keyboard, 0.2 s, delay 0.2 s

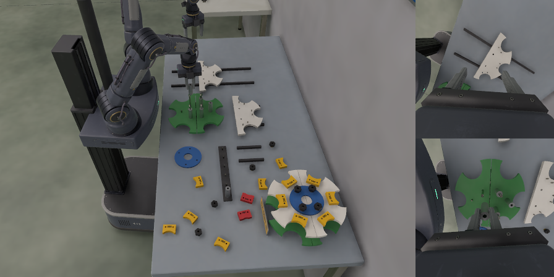R -97 1009 1264, 0 100 0, 99 0 15, 19. L -88 944 1621, 0 100 0, 88 0 48, 81. Base. Camera 2036, -1 74 67, 100 1 0

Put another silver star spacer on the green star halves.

R> a1 f4 w2 x11 L> s1
